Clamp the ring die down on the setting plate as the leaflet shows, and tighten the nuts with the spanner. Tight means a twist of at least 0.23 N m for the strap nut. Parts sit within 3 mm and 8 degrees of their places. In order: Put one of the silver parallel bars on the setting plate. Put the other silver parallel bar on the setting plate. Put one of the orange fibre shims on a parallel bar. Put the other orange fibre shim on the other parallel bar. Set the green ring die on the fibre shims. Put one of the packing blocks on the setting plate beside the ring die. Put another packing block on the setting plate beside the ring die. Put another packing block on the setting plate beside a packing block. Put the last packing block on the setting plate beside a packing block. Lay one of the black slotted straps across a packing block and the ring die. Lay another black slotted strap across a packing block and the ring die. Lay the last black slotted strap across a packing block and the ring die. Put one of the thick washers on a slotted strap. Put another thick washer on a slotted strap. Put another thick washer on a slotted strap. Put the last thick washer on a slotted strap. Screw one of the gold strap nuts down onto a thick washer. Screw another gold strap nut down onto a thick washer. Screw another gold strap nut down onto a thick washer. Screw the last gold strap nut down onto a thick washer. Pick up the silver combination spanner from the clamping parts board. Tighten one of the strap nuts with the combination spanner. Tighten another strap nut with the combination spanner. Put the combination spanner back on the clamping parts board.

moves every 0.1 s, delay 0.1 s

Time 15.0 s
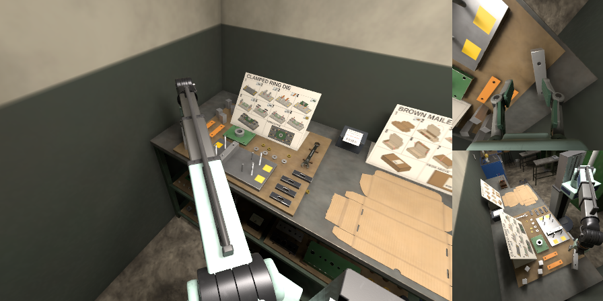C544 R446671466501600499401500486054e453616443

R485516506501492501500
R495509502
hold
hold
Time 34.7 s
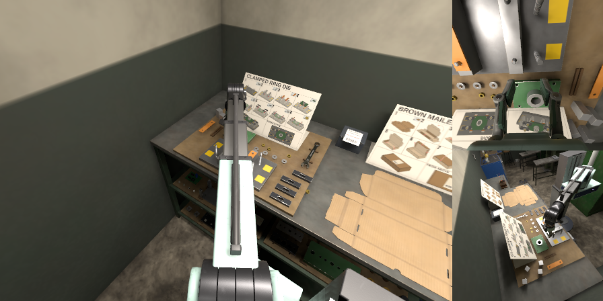C544 R502671458500600499418500557048e503616431

R455507551
R455508551
R455508551
R455509551
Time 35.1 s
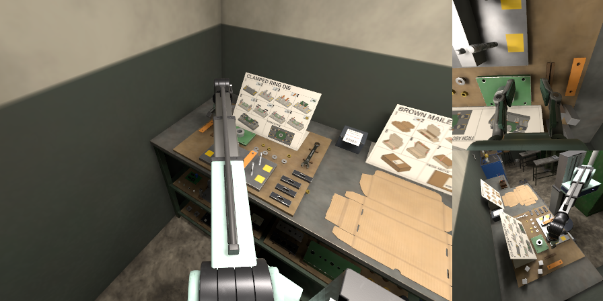C544 R487674475500600499418500557048e490618448

R455510550
R457512548
R463516541
R471520532
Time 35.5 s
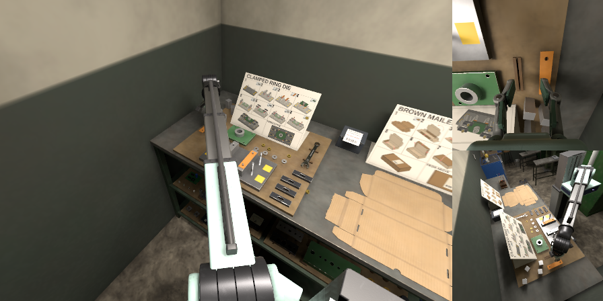C544 R472677491500600499418500557048e477621465

R481520520
R491517510
hold
R499505501
